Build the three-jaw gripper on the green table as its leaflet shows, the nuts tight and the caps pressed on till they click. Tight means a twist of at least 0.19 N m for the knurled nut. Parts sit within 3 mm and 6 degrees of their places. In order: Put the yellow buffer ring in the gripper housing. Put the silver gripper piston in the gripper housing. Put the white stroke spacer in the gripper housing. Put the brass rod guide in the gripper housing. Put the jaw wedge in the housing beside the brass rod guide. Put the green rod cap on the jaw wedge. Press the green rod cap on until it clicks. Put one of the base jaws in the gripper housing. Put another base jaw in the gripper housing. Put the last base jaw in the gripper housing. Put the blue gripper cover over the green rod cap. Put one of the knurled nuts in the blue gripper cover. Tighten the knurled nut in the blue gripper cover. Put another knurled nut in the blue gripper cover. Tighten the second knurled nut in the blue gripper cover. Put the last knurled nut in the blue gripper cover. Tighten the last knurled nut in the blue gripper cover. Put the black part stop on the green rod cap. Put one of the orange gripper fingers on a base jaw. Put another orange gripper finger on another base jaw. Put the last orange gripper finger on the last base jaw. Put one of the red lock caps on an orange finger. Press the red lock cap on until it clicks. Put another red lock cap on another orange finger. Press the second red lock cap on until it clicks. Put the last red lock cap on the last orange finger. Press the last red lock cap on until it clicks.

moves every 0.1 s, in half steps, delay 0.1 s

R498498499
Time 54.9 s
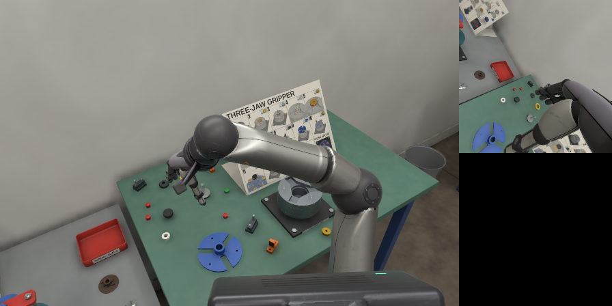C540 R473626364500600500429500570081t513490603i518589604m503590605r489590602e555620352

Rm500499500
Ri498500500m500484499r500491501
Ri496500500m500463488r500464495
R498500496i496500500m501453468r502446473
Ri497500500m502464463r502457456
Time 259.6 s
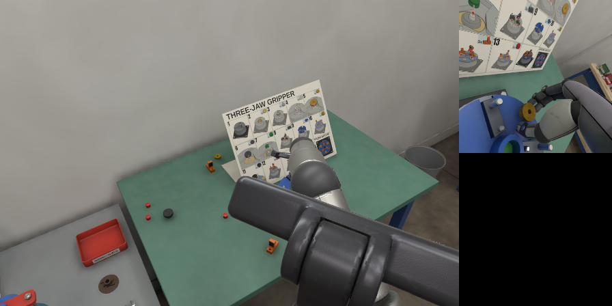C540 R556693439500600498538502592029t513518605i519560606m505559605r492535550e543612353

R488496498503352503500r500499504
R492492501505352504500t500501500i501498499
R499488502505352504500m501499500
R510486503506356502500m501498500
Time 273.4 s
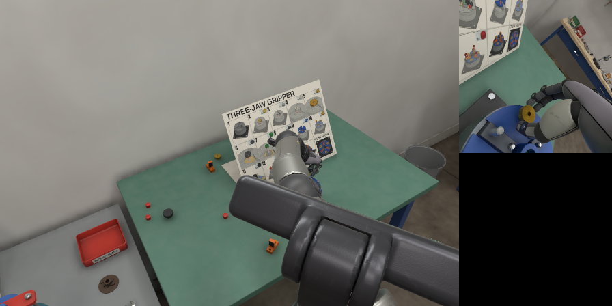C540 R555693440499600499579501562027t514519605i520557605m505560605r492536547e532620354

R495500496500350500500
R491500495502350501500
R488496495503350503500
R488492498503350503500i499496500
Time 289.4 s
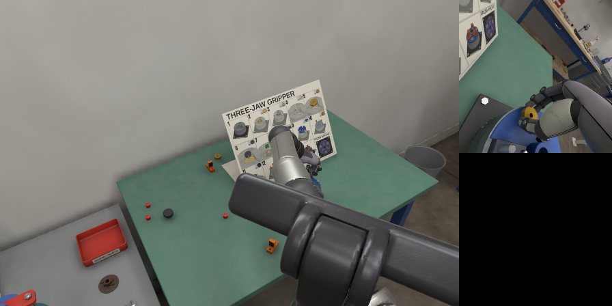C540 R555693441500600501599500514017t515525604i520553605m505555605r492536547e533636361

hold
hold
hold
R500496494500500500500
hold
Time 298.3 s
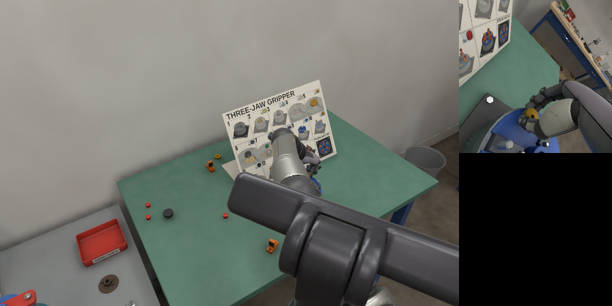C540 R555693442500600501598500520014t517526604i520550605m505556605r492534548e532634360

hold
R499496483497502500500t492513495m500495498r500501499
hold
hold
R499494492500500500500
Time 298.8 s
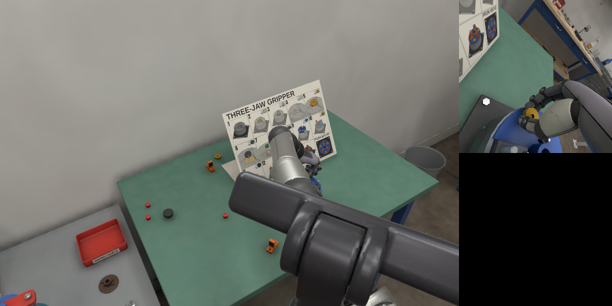C540 R555693442500600501599500515014t517526604i520550605m506557605r492536547e533635360

hold
hold
Rt492512495i499495498r500501500
Rt494511496
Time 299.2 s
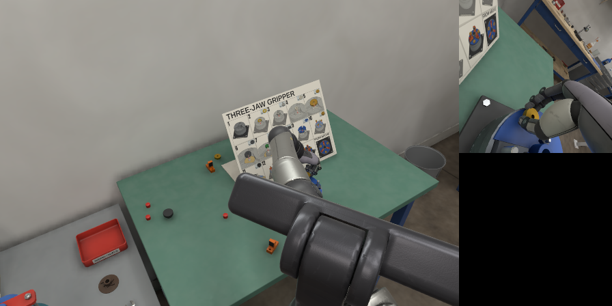C540 R555693442500600502599499515014t516526604i520550605m505557605r492536547e533636361

R499496486t496506498i500498499m500497499
R499496483497498500500t501500500i500501500m500501500r500499500
R497496482497494500500t500499500i500502500m500502500
R496498483496488502500t499498500i500503500m500503500
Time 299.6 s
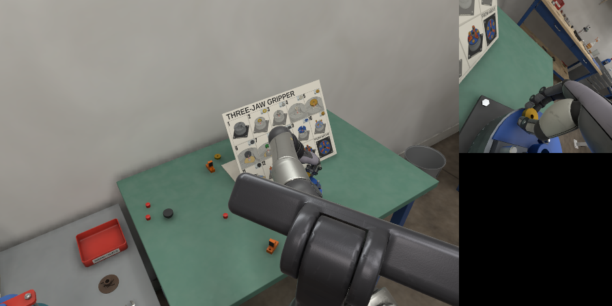C540 R555693441501600502599499516019t518523604i521552605m505557605r492536547e532635360

R495500488496460502500t498498500i499503500m500504500
R495504493494420500500m500501500
R495504496496382499500t498500499
R495502493496360499500
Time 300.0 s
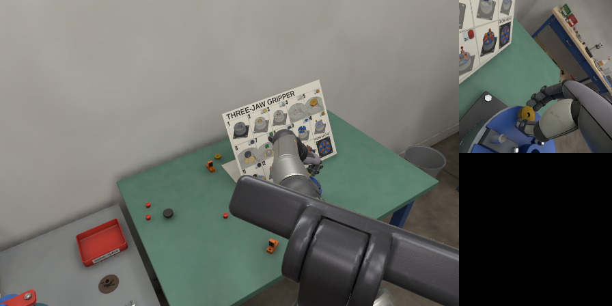C540 R555693440500600500587500549025t517521604i520556605m506560605r492535547e530625356

R496502492497352500500
R494504492499348502500i500498499
R488504495500348503500t500501500
R484500497502348504500i500496499
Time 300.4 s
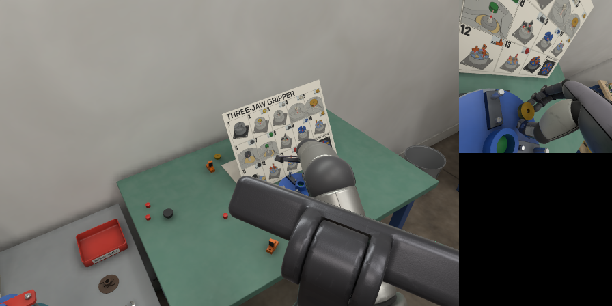C540 R556694439501600498521502598025t516521603i520559605m505559605r492535547e551611353

R484496497503348503500i500494499
R491492498503348503500i500493499
R504492501503356503500
R516490503505368504500i500501500m500499500
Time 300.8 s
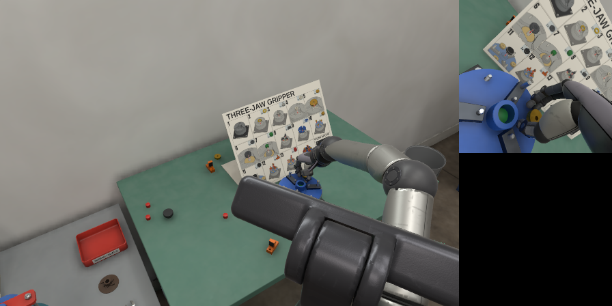C540 R553694439502600498440502580022t516522604i520553604m505559605r492535547e585624355

R517494501502378504500t497499501i500502501r500499507
R510496498502408504500t497498501i500498501m500496500r500498508
R501498496502444504500i500498501
R500500494500478503500i500501500m500496500r500500503
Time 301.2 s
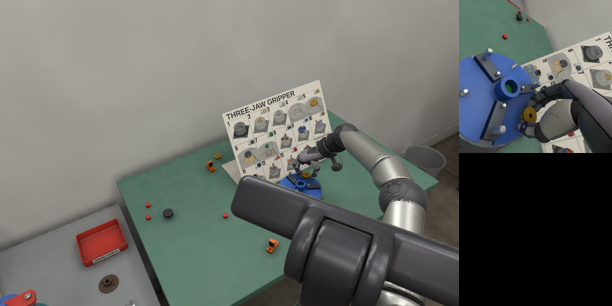C540 R555693440501600500406501535023t513520605i520553606m505556605r492533554e583639361

R501498496500502503500t499499500m500496500
R501498496500538500500t499502500i499498500m499500500
R500498497500578500500t500509498i499494499m500497499r500500499
R498498496500612500500t501515496i499491498m500494497r500500497
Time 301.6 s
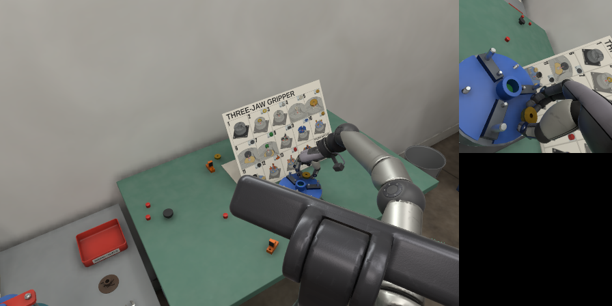C540 R555693440501600500413501549021t512521604i520553606m505556605r492534555e587635359

R495500496500632500500t502517495i499490497m500492497
R495500496502642501500t502515496m499491497
R500500494502646501500t503515496r500500498
R505498497503648500500i498494498m500490497r500500498
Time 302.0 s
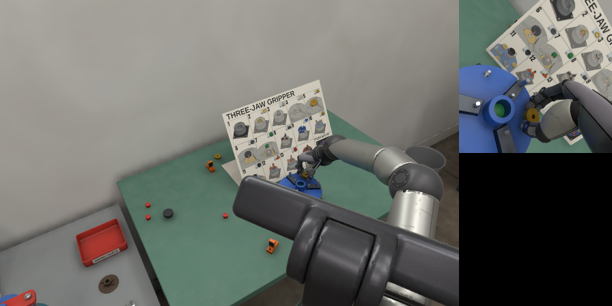C540 R554694440500600498471502596016t510524604i520549605m504557605r492534552e576616354

R508496496501650498500t505514496m500489496r500500498
R507494498504634498500r500500498
R504494495504590498500t503512497i498491497m500487495r500500498
R502494494504546498500
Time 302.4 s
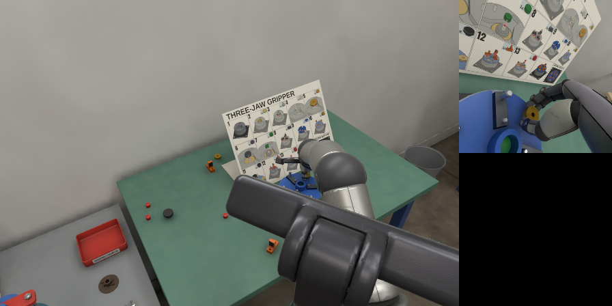C540 R554693440500600499543501590017t514526604i520553606m505557605r492534550e542613353

Rr500501498
hold
hold
R498496496500500500500t499512496m500489496r500501499
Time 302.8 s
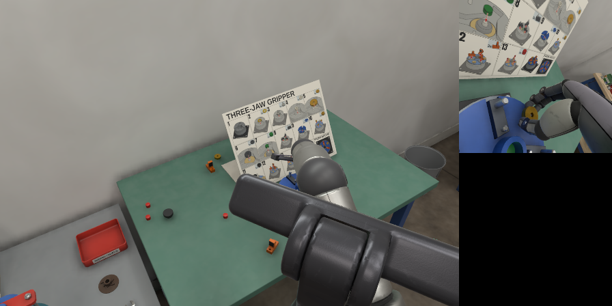C540 R554693440500600500549500587017t515525604i521552606m505556605r492535548e539614353

hold
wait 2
R498496496
hold
hold
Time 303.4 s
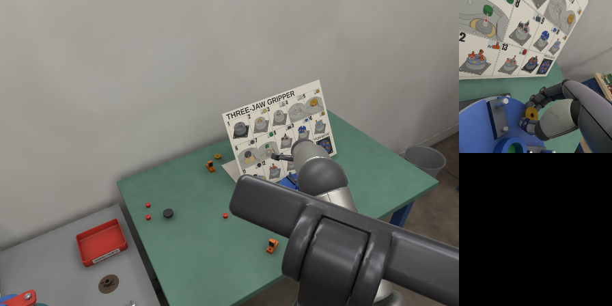C540 R554693441500600500549500587017t514525604i520552605m506556605r492536547e539614353

Rt498513496r499501500
hold
R500496494t499507498i499495498m500494498
R501496493500498500500t500501500i500499500m500499500r501499500
R502496491500496500500t501499500i500501500m500501500
R502496491500492500500t500497500i500503500m500502500
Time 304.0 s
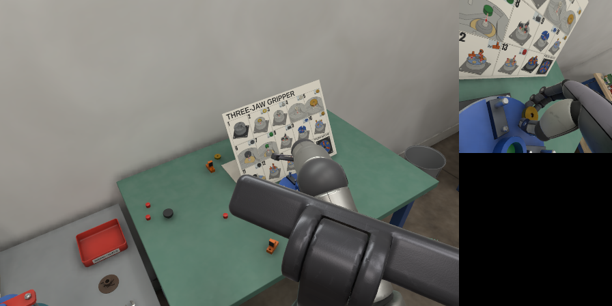C540 R554693440499600500548500588019t515524604i521554606m506558606r492536547e539614353

R502498494498470499500t500496500i499503500m500503500
R502500494498432499500
R500500494498396499500t500499500i499501499m500502499
R497500495500374500500m500500499
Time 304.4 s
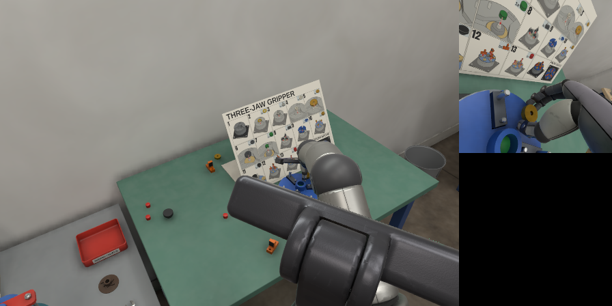C540 R555694439500600498520501598027t514520604i521558606m506561606r492535547e552610353

R494496498502364501500
R496494499503362503500i500498500
R503492500503364503500m500498500
R512492502503364503500i500499500
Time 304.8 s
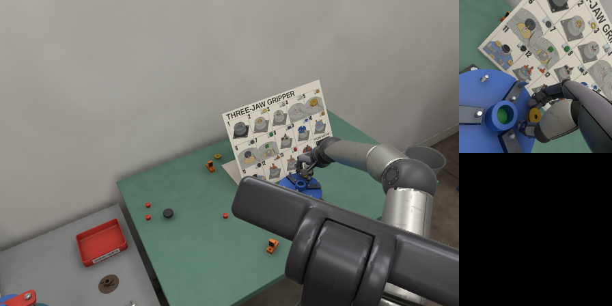C540 R553694439501600498446502584025t514521604i520557605m505560605r492535547e585623355

R513492500505382504500t498504500i500495500m500495500r499498509
R508494496503420505500
R504496495502462504500t498499500i500495500m500495500
R501498496502494501500t499502500i499498500m500499500
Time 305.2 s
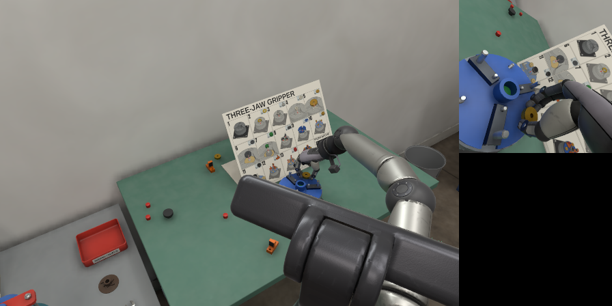C540 R555693440500600500411500546020t514522604i521553606m505557605r491533555e587637359

R500498497500512500500t500514496i498494498m500494497r500501498
R500498497500522500500t502525491i498489495m499489495r501500497
R500498497500524500500t503527489i498486494m499486494
Rr500500498
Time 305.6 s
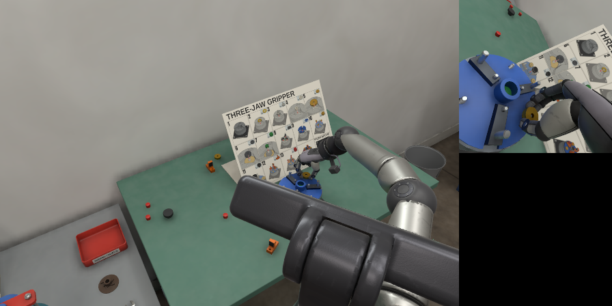C540 R555693439500600500415500553016t513525604i520552605m505557605r492534553e589635358

Rm500485494r500500498
Rr500500498
Ri498487495r500500498
hold
R500496497500502500500r500500498
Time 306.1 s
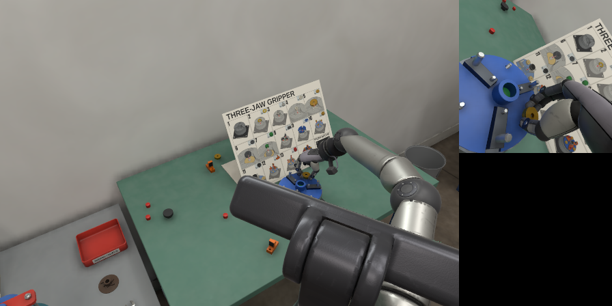C540 R555693439500600500417500556016t513526604i521551605m506556605r492534550e589634357

R500496497500518500500
R498496499500534500500
R498496499500548500500t502525489r500501498
R498496499500556500500
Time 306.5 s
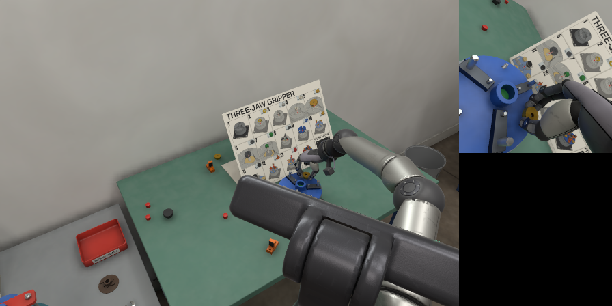C540 R555693439500600500427500568016t513526604i521551604m506557605r492534549e590631356

R498496499500558500500
R498496499500558500500
R500498497501558498500r500501499
R500498497501558498500
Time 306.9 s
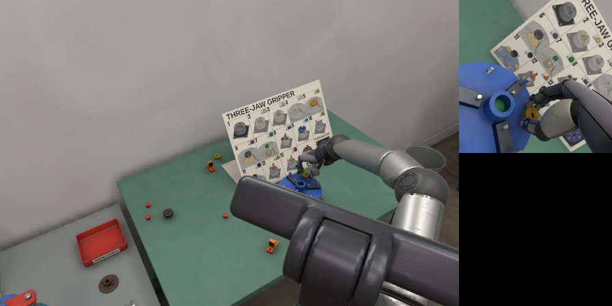C540 R555693440500600500453500588016t513526604i521551604m506557605r492535547e586621354

R500496497500558500500
R500496497500558500500
R501496498500560500500
R503496497500560500500
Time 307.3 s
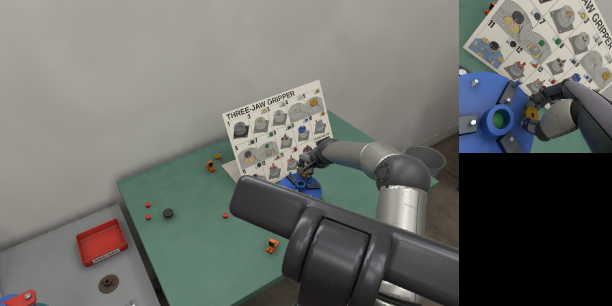C540 R554693440500600500484500599016t513526604i521551604m506557605r492536547e572612353

R503496497500560500500
R503496497501558498500
R503496497501558498500
R501496496500558497500
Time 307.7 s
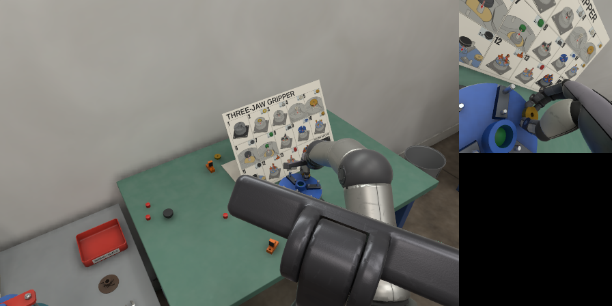C540 R554693440500600500517500598016t513526604i522551605m506557605r492536547e554610353

R501496496498558499500
R501496496498558499500
R502498494500560500500
R502496494500560500500
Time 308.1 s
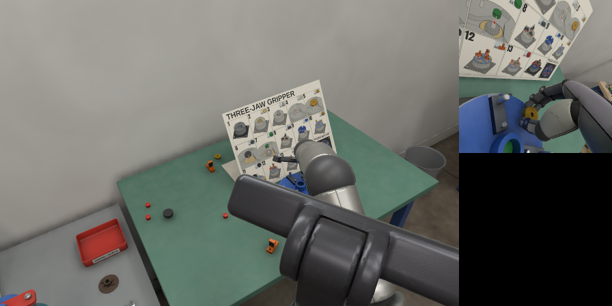C540 R554693440500600500549500587016t514526604i522552605m506557605r492536547e539614353

R502498494500560500500
R502498494498558499500
R502498494498558499500
R501498493498556499500
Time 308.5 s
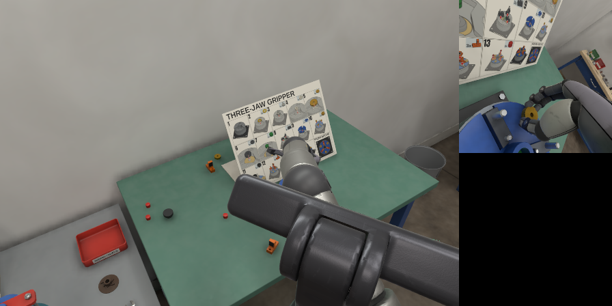C540 R554693441500600500575500566016t514526604i522552605m506556605r492536547e531621354

R502496491498542499500
hold
hold
hold
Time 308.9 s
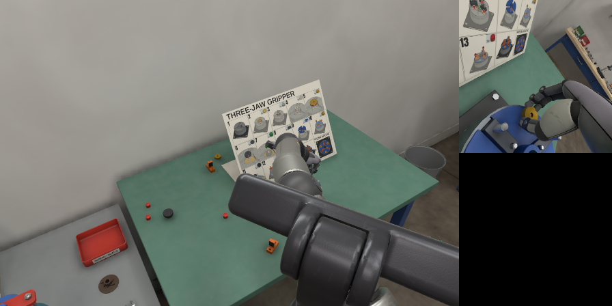C540 R554693441501600501586499552016t514526604i522552605m506556605r492536547e530625355

R502498491499502502500
hold
hold
R500498494497492500500t501515495i497493498m499491497
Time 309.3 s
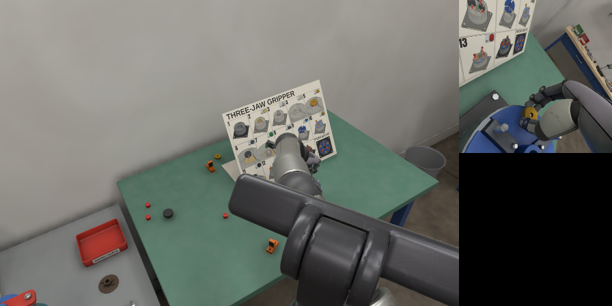C540 R554693441500600501586500551016t514526604i522552605m506556605r492536547e530625355

R498496496497480500500t500501500i500499500m500499500
R498496496498466499500t500499500i500501500m500501500
R500498494500454500500t500498500i501502500m500503500
R498498493500442500500t499497499i500503499m500504499
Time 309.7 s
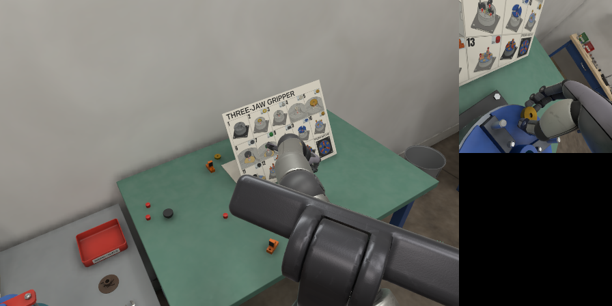C540 R555693441500600500577499564021t515523604i522554605m506558605r492536547e531622354

R498500493499430502500i500503500m500504500
R501500493499420502500t499498500m500501500
R500500494500416500500i500501500m500499500
R500498494500424500500
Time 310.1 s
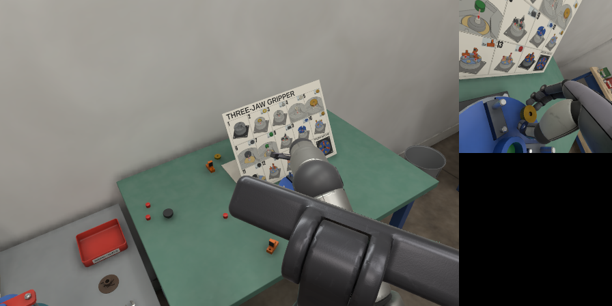C540 R555693440500600500544500590026t514520604i522557605m506561605r492536547e541613353

R497498495500436500500
R495496496502458501500
R497496497
hold
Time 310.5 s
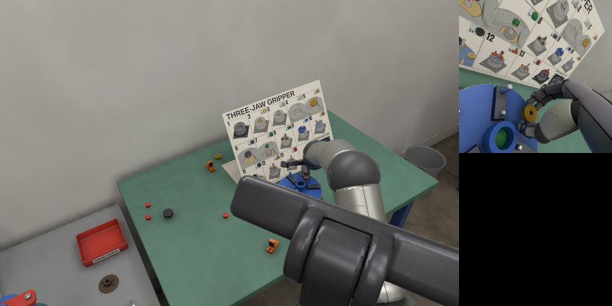C540 R555693440500600500516500599026t514520604i522558605m506560605r492536547e554610353

hold
hold
R500500497498496499500
R500500497498494499500t499503500i498497500m500496500r500498509
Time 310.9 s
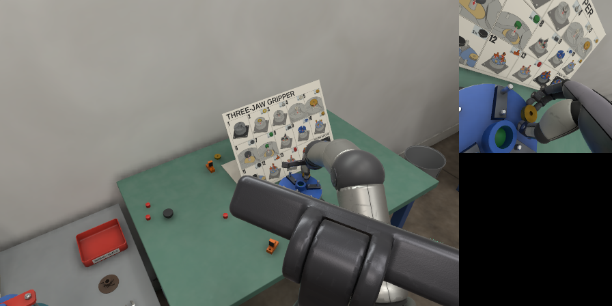C540 R555693440500600500515500599026t514520604i522558605m506560605r492536547e554610353

R500500497498492499500t499504500i498496500m500495500
R500500497500494500500i498501500m499500500
R500498497500502500500t499503500
R498498496500512500500t499503500
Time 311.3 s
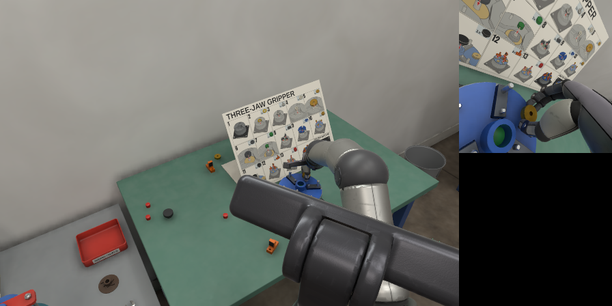C540 R555693440500600500512500599023t513523604i520558605m505559605r492534555e556610353

R498498496500526500500
R498498499500540500500i500498500m500498500e440508500
R498498499501548498500t501511497i499493499m500493498r500500498
R498498499501554498500
